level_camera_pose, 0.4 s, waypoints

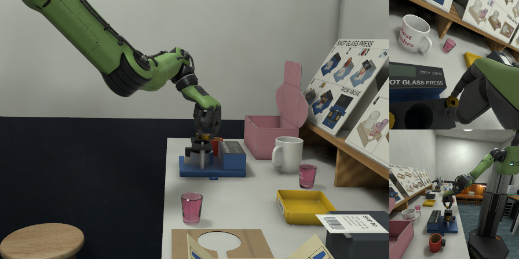R 40 261 1193, -1 100 -1, 84 0 -54, 10, tips 15 29 124, 15 65 125, 7 45 63, -10 43 56. Base. Camera 383, 0 21 98, 100 -2 0
R510565548499600499584500446010t500500500i500500500m500500500r500500500 B500500500

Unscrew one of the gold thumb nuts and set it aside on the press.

R527567550500600499589500455000t501514496i502487496r500499500
